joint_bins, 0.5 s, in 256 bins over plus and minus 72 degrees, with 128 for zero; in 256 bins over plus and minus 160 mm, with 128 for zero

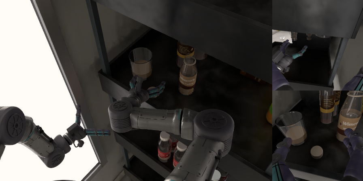R joints 77 44 88 116 5 102 9, 436 -215 1150, 83 -49 -27, -51 -86 0, 75, tips 0 -43 96, 8 42 97, -8 43 97. L joints 98 -12 10 95 -37 82 -95, 397 -41 1056, 64 -77 0, 77 64 0, 83, tips 0 73 78, 8 -73 80, -8 -72 80. Torso joints 483. Camera -86 -173 1771, 62 0 -78, -9 -99 -7

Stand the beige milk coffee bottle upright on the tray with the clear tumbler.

128 104 129 120 127 128 123 229 128 128 128 128 128 128 128 128 128 128 128 128 128 128 128 128 255 128 128 128 128 128 128 128 128 128 128
